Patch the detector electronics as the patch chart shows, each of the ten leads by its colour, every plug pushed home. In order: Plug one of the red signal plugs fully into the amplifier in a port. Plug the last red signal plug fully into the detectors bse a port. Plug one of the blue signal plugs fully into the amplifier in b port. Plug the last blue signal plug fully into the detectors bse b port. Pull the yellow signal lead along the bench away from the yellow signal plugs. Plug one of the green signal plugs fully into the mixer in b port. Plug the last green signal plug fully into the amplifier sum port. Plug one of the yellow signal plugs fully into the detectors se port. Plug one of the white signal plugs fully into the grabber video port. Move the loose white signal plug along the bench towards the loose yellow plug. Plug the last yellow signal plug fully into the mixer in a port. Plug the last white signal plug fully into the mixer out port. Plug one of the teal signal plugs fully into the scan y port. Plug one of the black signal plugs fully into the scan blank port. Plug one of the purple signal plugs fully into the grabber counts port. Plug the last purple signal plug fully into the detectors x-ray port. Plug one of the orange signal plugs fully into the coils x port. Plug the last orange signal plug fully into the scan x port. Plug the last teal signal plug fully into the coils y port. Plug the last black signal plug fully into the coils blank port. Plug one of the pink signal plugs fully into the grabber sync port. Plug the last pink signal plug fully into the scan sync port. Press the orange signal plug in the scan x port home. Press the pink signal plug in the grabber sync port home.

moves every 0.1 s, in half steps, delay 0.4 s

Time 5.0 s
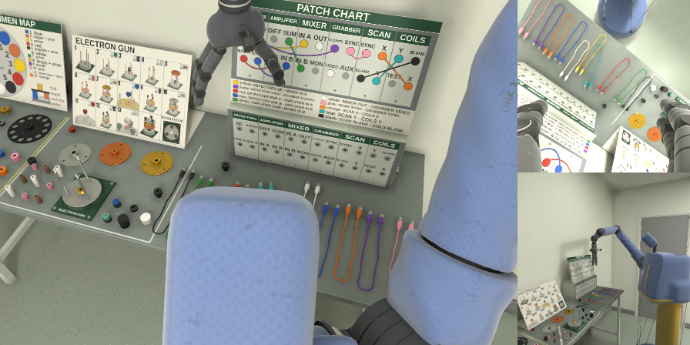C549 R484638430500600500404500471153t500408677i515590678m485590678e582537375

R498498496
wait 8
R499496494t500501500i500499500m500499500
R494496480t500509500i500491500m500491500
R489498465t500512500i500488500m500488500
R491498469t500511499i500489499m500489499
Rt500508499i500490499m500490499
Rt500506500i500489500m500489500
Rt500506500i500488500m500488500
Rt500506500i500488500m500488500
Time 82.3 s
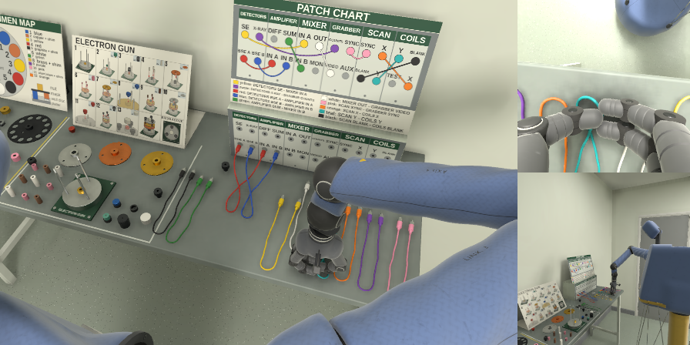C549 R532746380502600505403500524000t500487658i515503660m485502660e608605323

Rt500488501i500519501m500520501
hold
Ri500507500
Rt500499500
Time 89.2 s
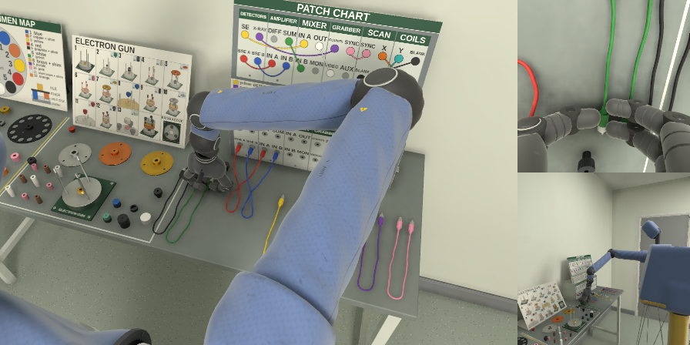C549 R457747450493597521407486533006t500485658i515512660m485514660e550615387

hold
R498492496
R498482492
R498468485
R499454478e510470492
R502434471e516454486
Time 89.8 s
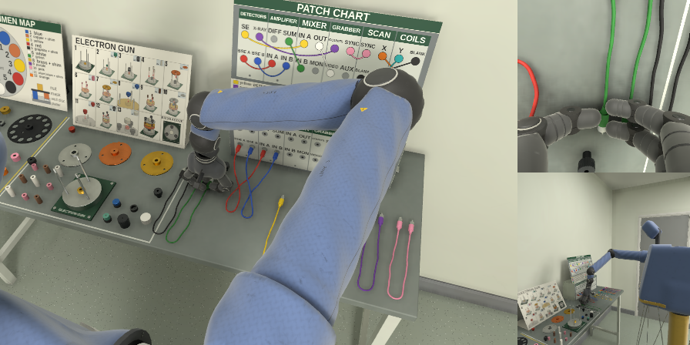C549 R457747450493597521407486533005t500485659i515511660m485514661e550615386

R503420462e524448480
R506408452498498499500e528440475
R509402444
R514406436
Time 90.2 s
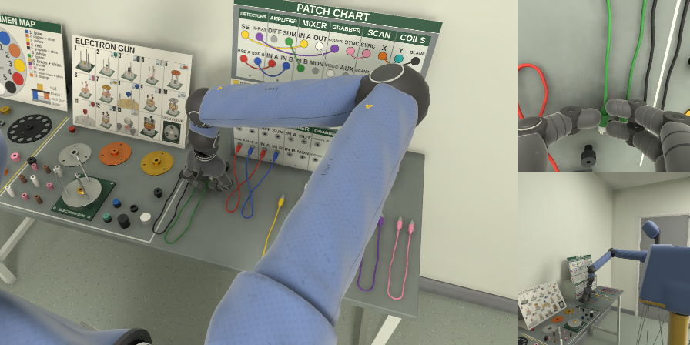C549 R457742447493597522407486533005t500485659i515511660m485514661e551611385

R520414426498498496500
R530424417e543446454
R536434412e547448447
R539440407497498498500
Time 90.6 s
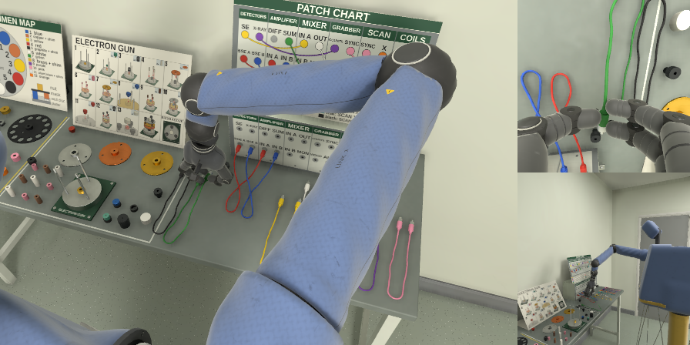C549 R459721436493597522406486532005t500485659i515511660m485514661e559595378

R543442409
R556448422497498498500
R573460439497498498500e569480420
R590482473497498498500e575498417
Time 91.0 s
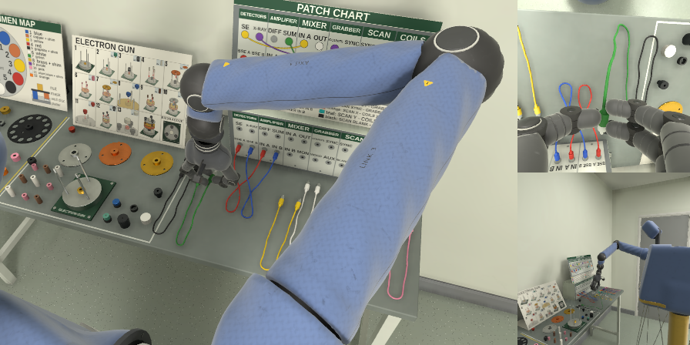C549 R466706419494597522406487531005t500485659i515511660m485514661e569584367

R600502510497498498500e570518426
R600520541e558532442
R591530559498498496500
R574538570
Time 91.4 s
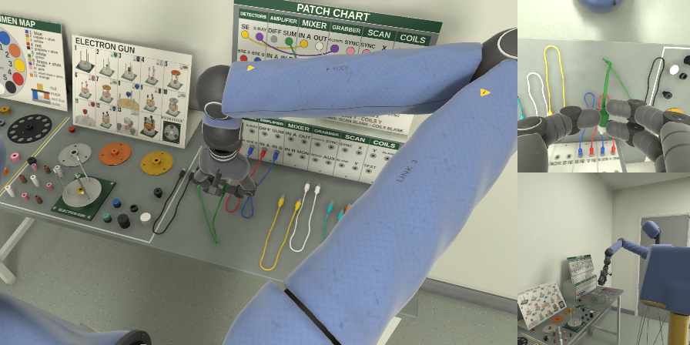C549 R480696404495598521405488530005t500485659i515511660m485514661e583579351

R561544580e510538504
R543548586e493534522
R530552592502498497500e481536538
R525556593e478542543
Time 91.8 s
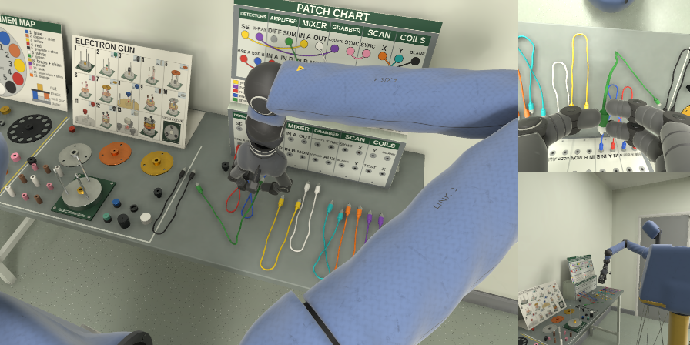C549 R500702414495598519405490528005t500485659i515511660m485514661e592586343

R522556594e474542545
R521558595501500498500e469542549
R520558593e467544550
R515554575e473542540
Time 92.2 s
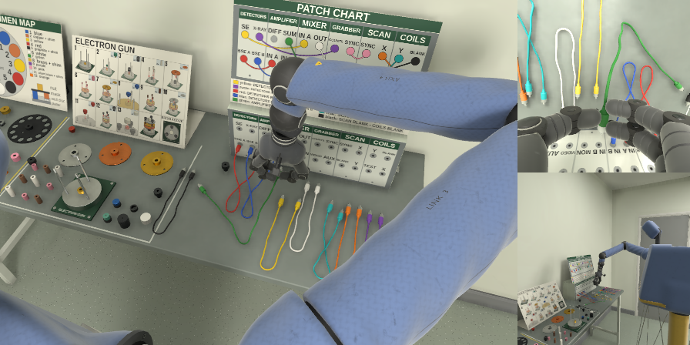C549 R510713432496598518404491527005t500485659i515511660m485514661e588593350

R508548555e478538531
R503538537e485528521
R498528522e488522516
R498512511e496516507
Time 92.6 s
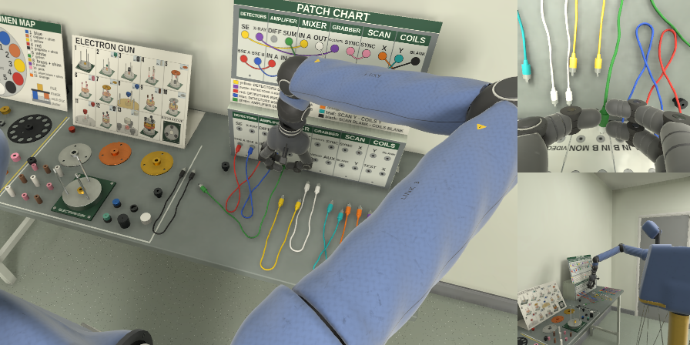C549 R515725452497598517404492527005t500485659i515511660m485514661e582601360

hold
hold
hold
R499498506501494498500
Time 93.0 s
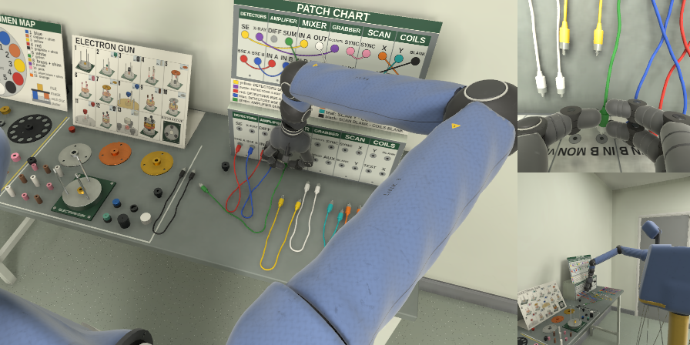C549 R516733458497598518404492527005t500485659i515511660m485514661e579604363

R502498513501490498500
R503498514
R503496511
R501496510
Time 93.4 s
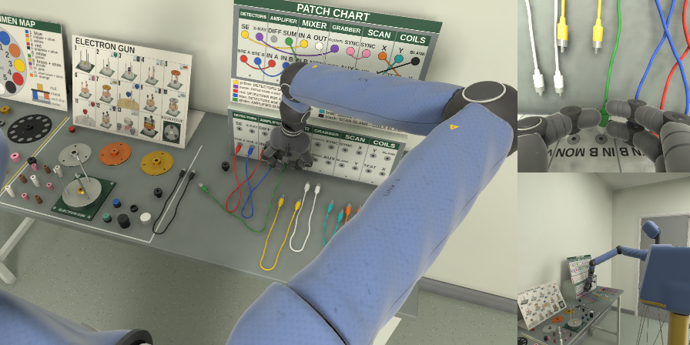C549 R516733459497598519404492527005t500485659i515511660m485514661e579605363

R500494512t500505497i500496498m500494497
R499494513
R499492513
R500494512
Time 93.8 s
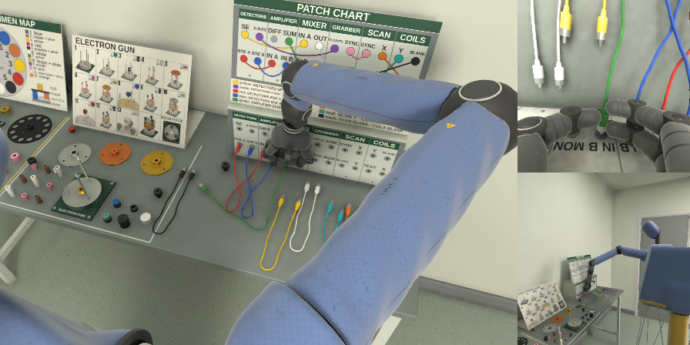C549 R517734462497598519403493523005t500485659i515511660m485513661e578605365

R501494510
R501494510
hold
hold
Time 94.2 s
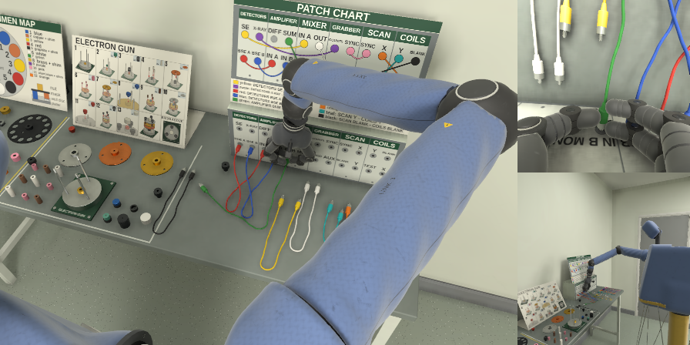C549 R517733464497598519403493523006t500484659i515511659m485513661e577605365

R500494504t500504497i500497499m500496498
R499494502t500502499i500499499m500499499
R496494495502504501500t500499500i500501500m500501500
R493494489502506504500t500498500i500502500m500502500
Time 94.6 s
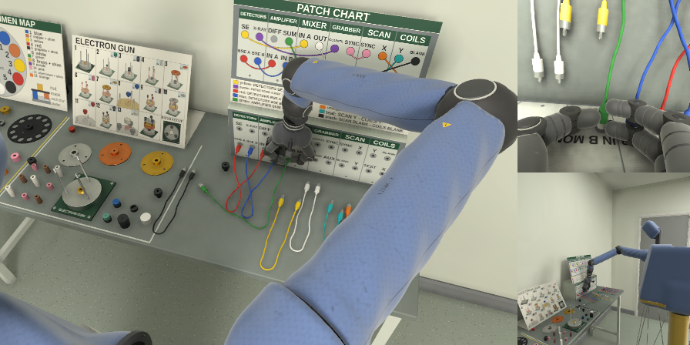C549 R517733464497598519403493523006t500484659i515511659m485513661e577605366

R489496476502508504500t500496500i500504500m500504500
R485496472501506503500t500496500i500504500m500504500
R482498479501504503500t500498500i500504501
R484500492t500500499e494500506
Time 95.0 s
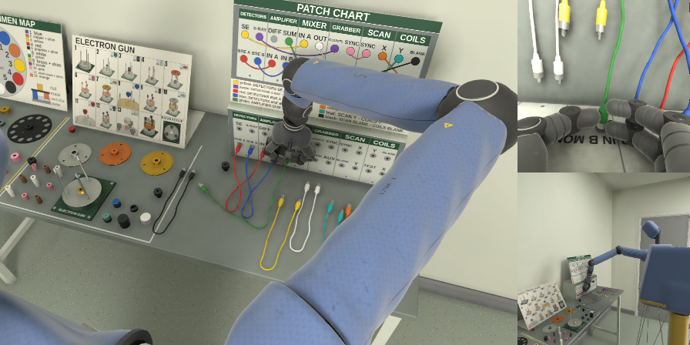C549 R517733463496598520404491525007t500484659i515512659m485514661e578605364

R491500504e488498511
R497496512i500501500m500500499e493502507
R500496514e492508509
R503494514500500500500e492508509
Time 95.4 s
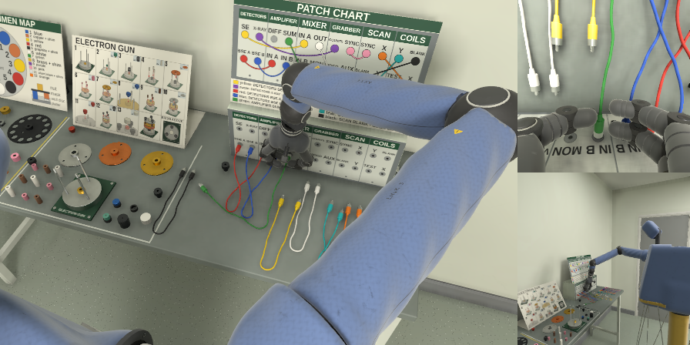C549 R514733459495598520405489528014t500480659i515516660m485517661e580606363

R502492515
R500494514
R498496511t500501500
R498494511t500502500
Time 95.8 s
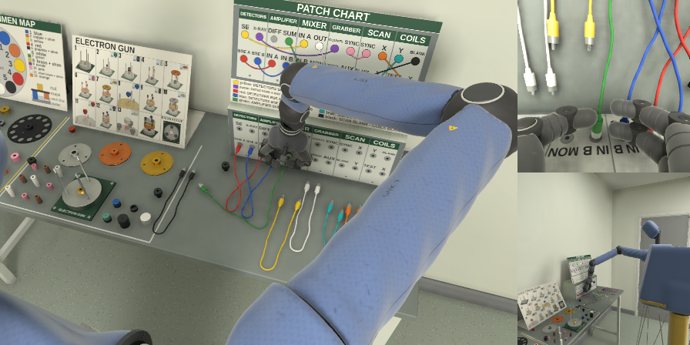C549 R515733461495598520405489528015t500480658i515517660m485517660e579605364

hold
hold
R499492494t500503500
R498488480
R499470476
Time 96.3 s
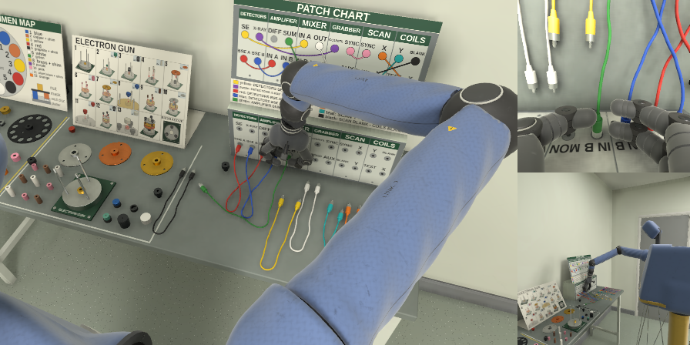C549 R515733461495598520405489529015t500480659i515517660m485517660e578606364

R495454478500498500500
R472460485501488498500t500499500
R446482488499478497500e478488520
R429496489499472494500e467490531
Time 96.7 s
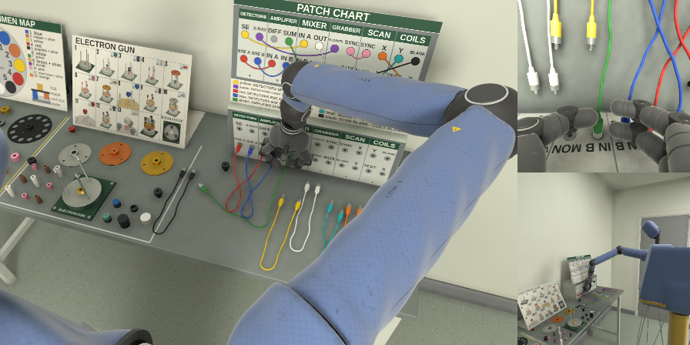C549 R515732460495598520405489528013t500482659i515517660m485517660e580605363

R424496490500470496500e467492531
R421496486500468496500e468494529
R421494486499466497500e465492530
R421496486499464497500e461494532
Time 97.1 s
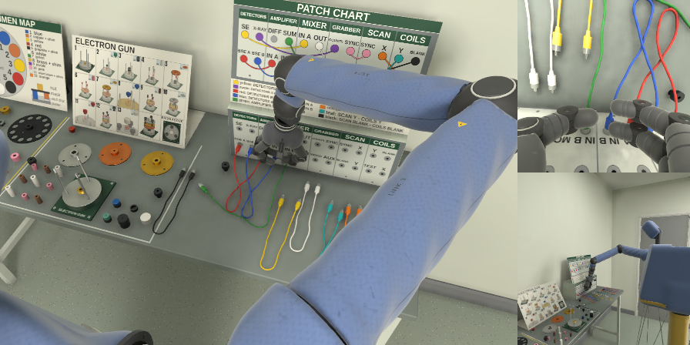C549 R506726456494598520402491515014t500481659i515517660m485517660e578600364

R423494487500464496500e462494531
R421494486500464496500e459494531
R419496487500464496500e457494532
R420496488502466497500e458494530
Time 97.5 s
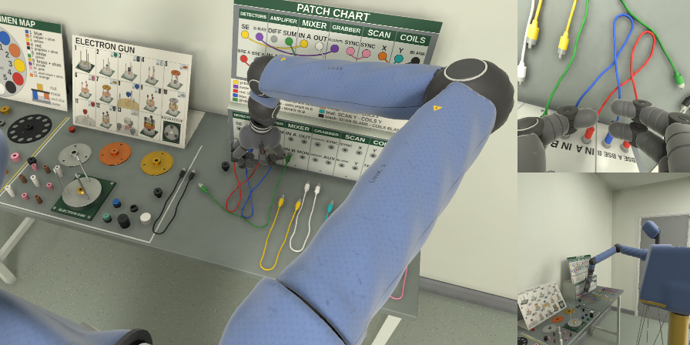C549 R490726454492598518401494491014t500481659i515517660m485517660e570598370

R420496488502466497500e455494531
R421494486500466496500e452494531
R424496486499468497500e450496530
R432496488499470497500
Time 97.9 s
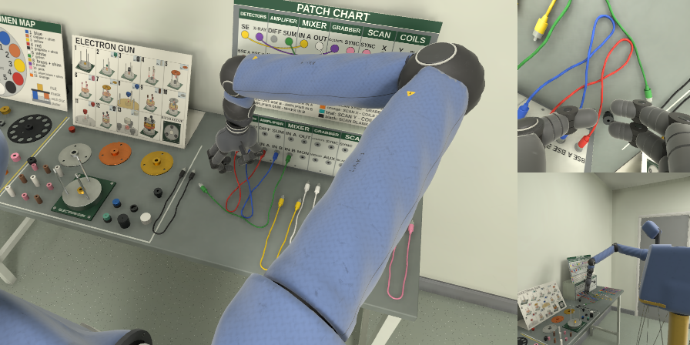C549 R474725451491598517406497466014t500481659i515517660m485517660e561595377

R449496492501474498500
R470496495501486498500
hold
hold
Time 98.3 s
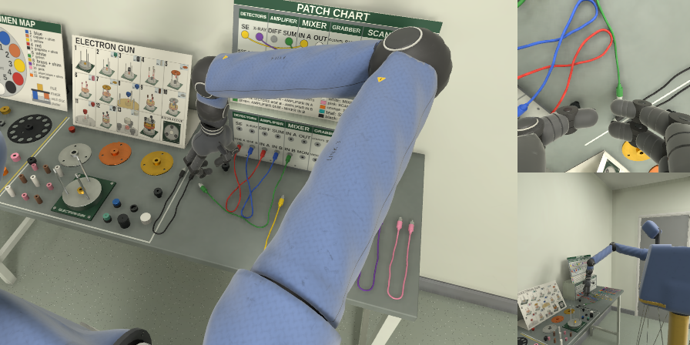C549 R458725449490598515417500445014t500481659i515517660m485517660e550593383

hold
R499516490500498500500
R498540485500496500500
R499564483
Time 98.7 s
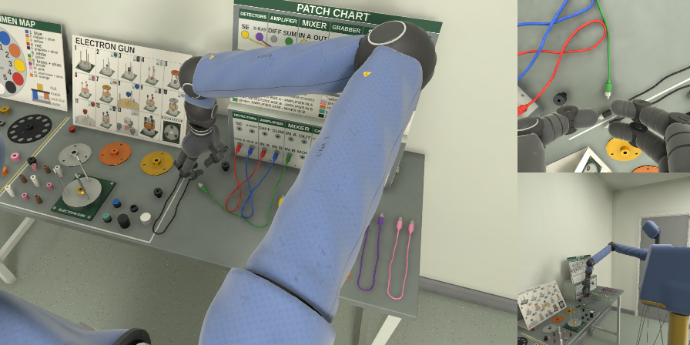C549 R455725448490598514420501440014t500481659i515517660m485517660e548593385

R498574487500498500500e498550511
R498568492e496544510
R498550496
R497536498
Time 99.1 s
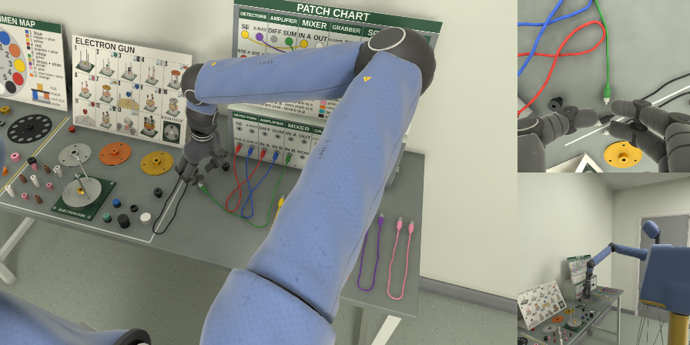C549 R455733446489598514421500438014t500481659i515517660m485517660e548598385

R497530498
R498518499
hold
hold
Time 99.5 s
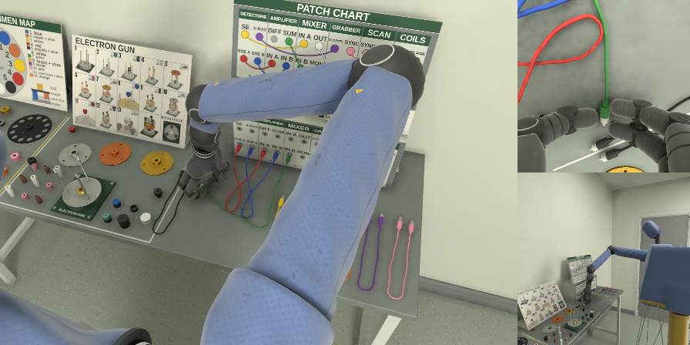C549 R455745445489598514422500438014t500481659i515517660m485517660e547606387

hold
Rt500505500i500495500m500495500
hold
Rt500505500i500495500
Rt500499500i500495500m500500501
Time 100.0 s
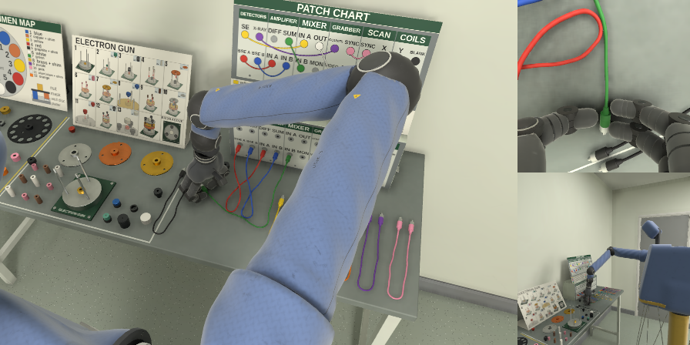C549 R455747445489598514422500438014t500481659i515517660m485517660e547608388

Ri500495500m500500499
Rt500501499i500499499m500499499
Rt500504498i500499498m500497498
Rt500505498i500499498m500496499
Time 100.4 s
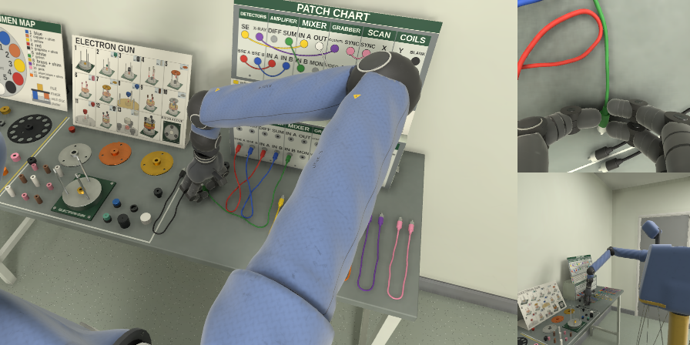C549 R455747445489598514422500438006t500485659i515513661m485514661e547608388

Rt500504498
Rt500504498i500497499
Rt500505497m500495497
hold
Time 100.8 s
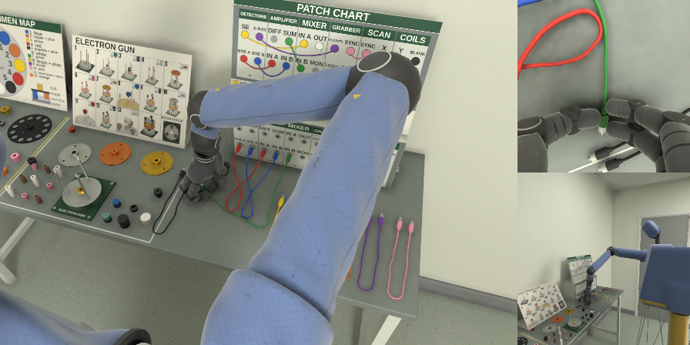C549 R455747445489598514422500438006t500485659i515511660m485514660e547608388

hold
R497490498
R497480498
R498466499500508500500
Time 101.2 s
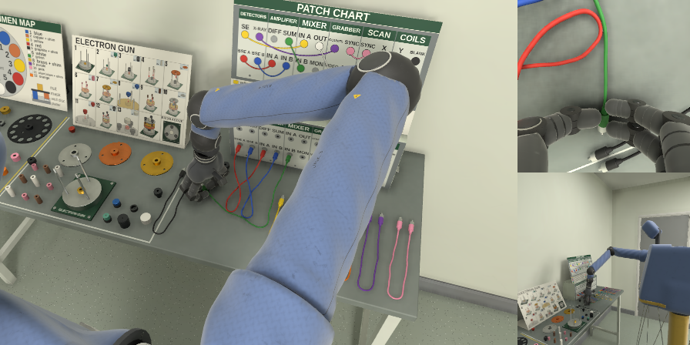C549 R455747445489598514422500438005t500485659i515511660m485514660e547608388

R498452499500520500500e503476495
R498430499500528500500e505462492
R498412499500532500500e504454490
R504398500500536500500e503446488
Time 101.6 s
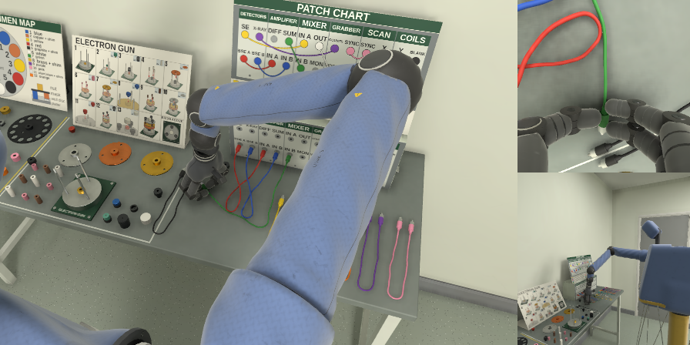C549 R455745445489598514422500438005t500485659i515511660m485514660e547607387

R515396502498538499500
R542408508498538499500
R570432516498538499500
R592460522498540499500e547484466
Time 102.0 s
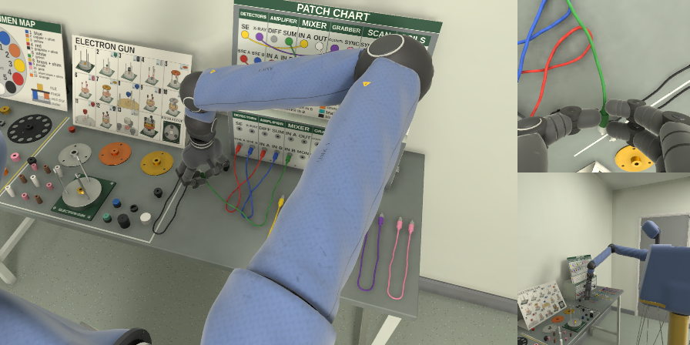C549 R456727446492598517409500459005t500485659i515511660m485514660e549596385

R602478526500540500500e546494467
R603490524500538500500e545502469
R603494524498536499500
R604496527499534497500
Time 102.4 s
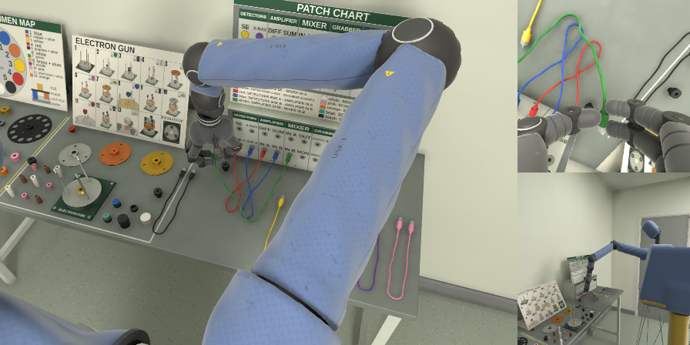C549 R469713449497598518401500486005t500485659i515511660m485514660e556588378

R600500529501532498500
R581510529501526498500
R558518529501518498500e508518498
R532522525e500516504
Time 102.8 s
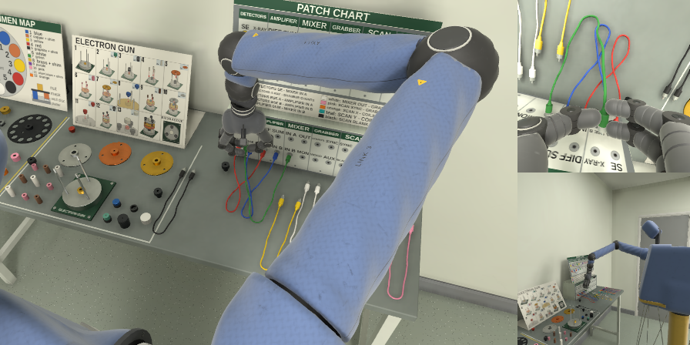C549 R489711454501599517400499510005t500485659i515511660m485514660e564588373

R512520519
R502512508
R499502502500500500500
hold
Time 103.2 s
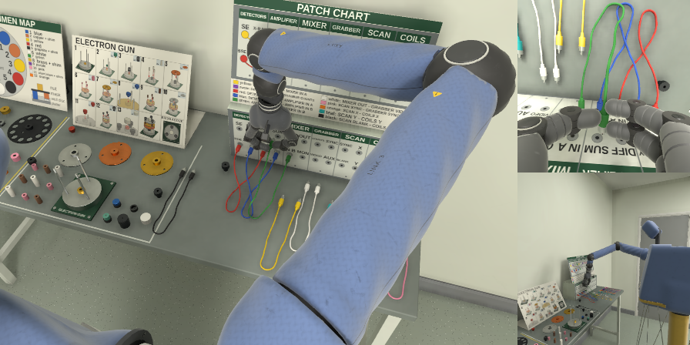C549 R506715461504599517403500526005t500485659i515511660m485514660e569592370

hold
R498496503500502500500
R501496510498504499500
R502496513498504499500
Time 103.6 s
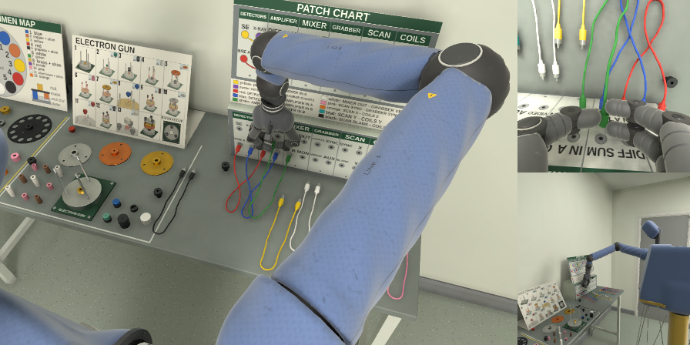C549 R506717462504599517404500526005t500485659i515511660m485514660e569593370

R500496512
R500496512
R502494513
R502494513
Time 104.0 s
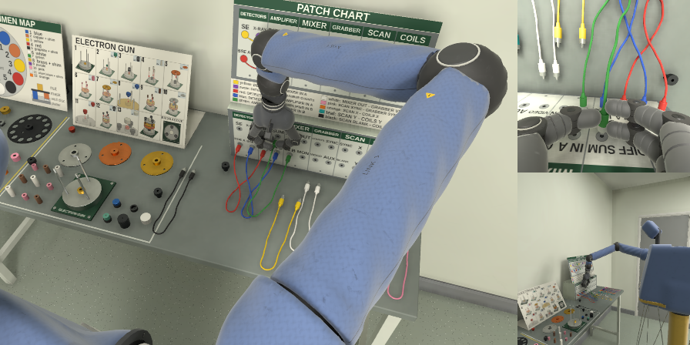C549 R507717464505599516404500528005t500485659i515511660m485514660e568593371

R500494512
R500494512
R501494510
hold
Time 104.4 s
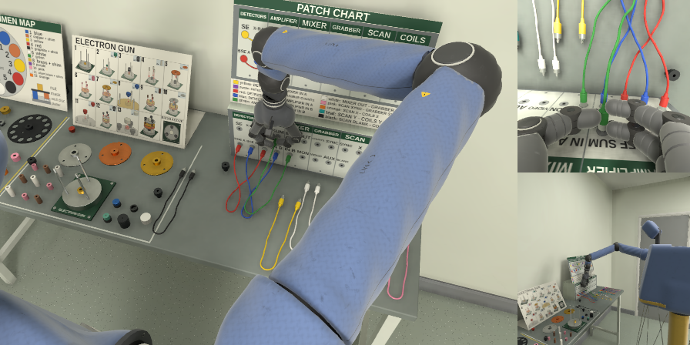C549 R508717466505599516404500528005t500485659i515511660m485514660e567594372

hold
R500494504t500504498m500496499
R499494502t500501499i500499499m500499499
R498494496503502502500t500499500i500501500m500501500
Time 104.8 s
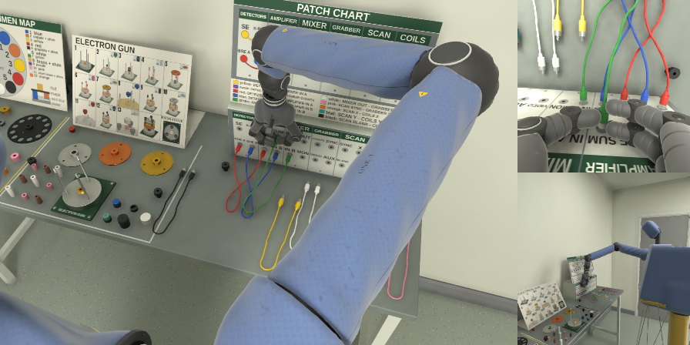C549 R508717467505599515404500528006t500485659i515511660m485514660e566594373

R494494487t500498500i500502500m500503500
R489496476502500504500t500496500i500504500m500504500
R483498471502500504500i500505500m500503500e518504486
R482500479e509502494
R484498492
R490498505
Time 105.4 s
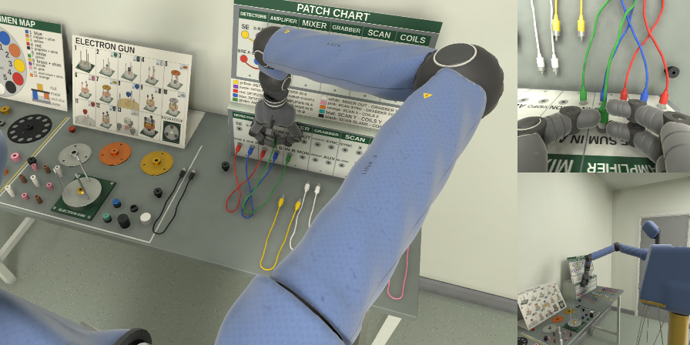C549 R508716466504599517404499529007t500484659i515512660m485515660e568594371

R497498512
R503496514
R503496514
R502494515t500501500
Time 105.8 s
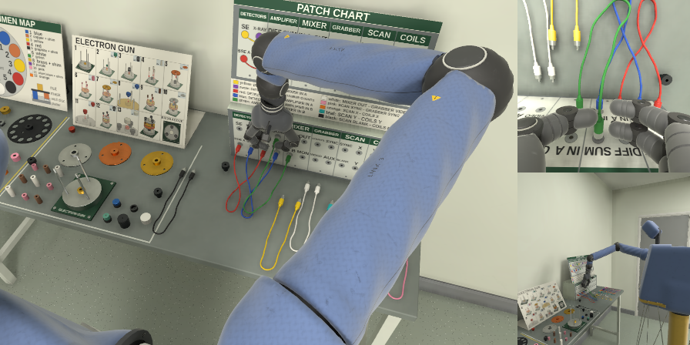C549 R504717462502598518404497529014t500481659i515517660m485518660e569594370

R501494517
hold
hold
hold
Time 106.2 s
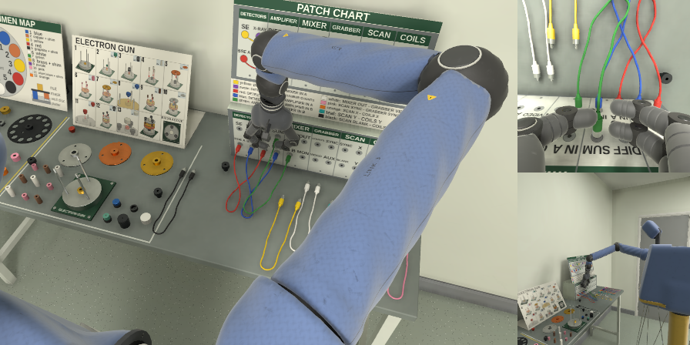C549 R505717463502599517404497529015t500480659i515517660m485518660e568594371

R500494493
R499490478
R500472474
R501452475
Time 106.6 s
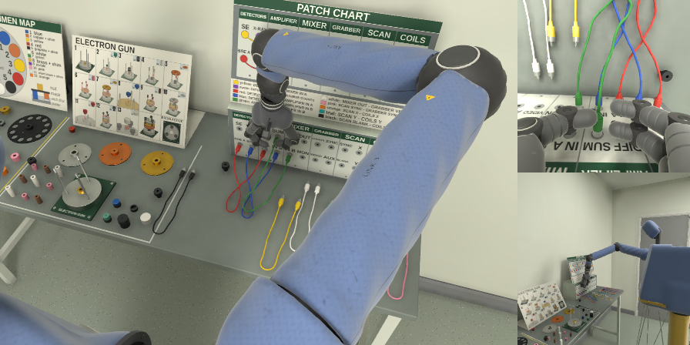C549 R505717464502598517405497530015t500481658i515517660m485518660e568594371

R506458452e526476469
R514482424499500497500e541484457
R524494404e548492450
R526496398498498496500e549496448
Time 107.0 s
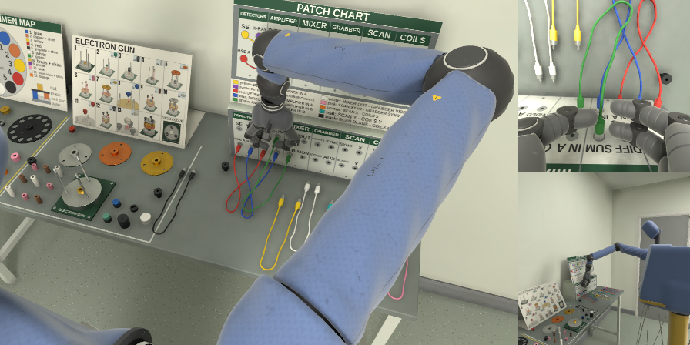C549 R506715462502598518404497529014t500481659i515517660m485518660e571593369

R521496409e545496450
R514496429497500498500
R506498459
R500498486
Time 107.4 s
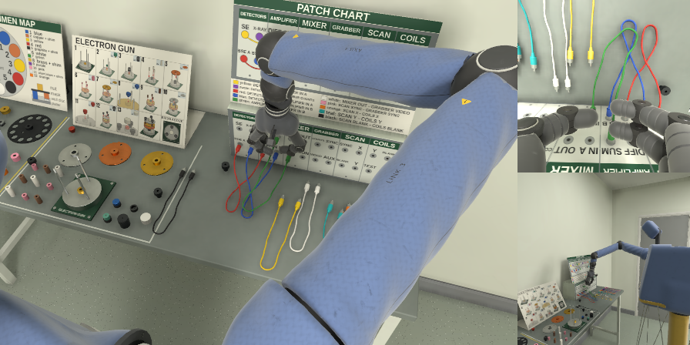C549 R510709445504598518404498529014t500481659i515517660m485518660e581588357

R498498499498500499500
hold
R498502499
R497524498
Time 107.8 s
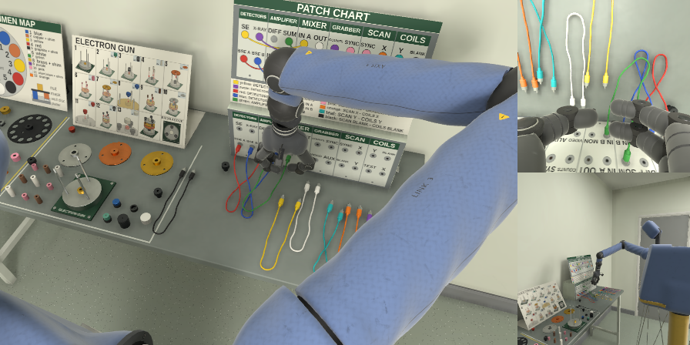C549 R513709433505598518404499528014t500481659i515517660m485518660e585587352

R495550497500502500500
R493578496e493548522
R492594497500502500500
R493604496500502500500
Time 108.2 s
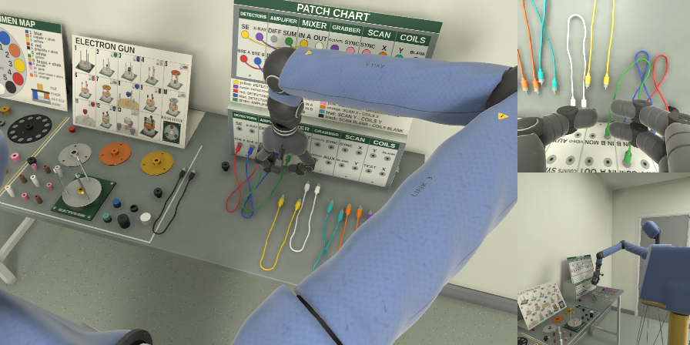C549 R513710433505598517404500529014t500481659i515517660m485518660e585588352

R496600495e498570518
R498582496e495554516
R497562498
R498542499
